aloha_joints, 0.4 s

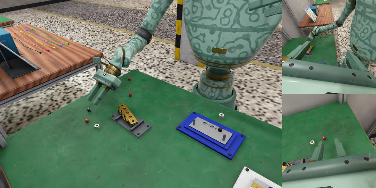R joints 12 30 -11 98 14 -55 -127, 569 -384 62, 81 -21 -55, -25 -97 -1, 33. L joints 55 49 -33 117 -81 89 -91, 376 107 375, -22 -89 -40, -89 35 -30, 110. Torso joints 340. Camera 977 81 489, -70 -42 -58, -48 88 -6
[0.967, 0.862, -0.575, 2.045, -1.414, 1.550, -1.588, 1.00, 0.210, 0.521, -0.186, 1.702, 0.244, -0.969, -2.210, 0.30, 0.340]

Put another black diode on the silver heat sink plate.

[0.966, 0.862, -0.576, 2.045, -1.414, 1.551, -1.589, 1.00, 0.226, 0.508, -0.175, 1.608, 0.181, -0.913, -2.182, 0.30, 0.340]
